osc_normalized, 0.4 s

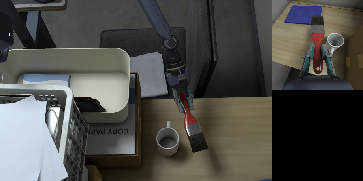R 614 -461 912, 22 -76 -61, -96 -28 0, 24. Camera 550 -999 2239, -7 41 -91, 100 0 -8

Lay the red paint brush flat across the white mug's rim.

[-0.165, -0.067, -0.047, 0.007, -0.002, -0.317, 0.98]
